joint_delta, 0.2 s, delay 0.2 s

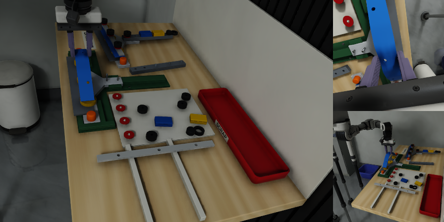R joints -93 88 84 135 87 95 47, 548 146 117, 0 -2 -100, -100 -2 0, 34. Torso joints 638. Base. Camera 512 -601 536, 31 71 -64, 95 -29 15

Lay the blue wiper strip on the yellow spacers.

R496479554504554476499499 B500500500
